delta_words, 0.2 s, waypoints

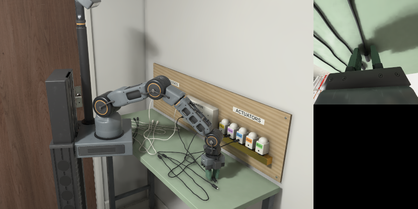R 255 817 1249, 1 100 -3, 94 0 34, 27. Base. Camera 837, 0 35 94, 100 0 0

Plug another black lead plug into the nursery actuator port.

R down 5 tipaway 0 B500500500
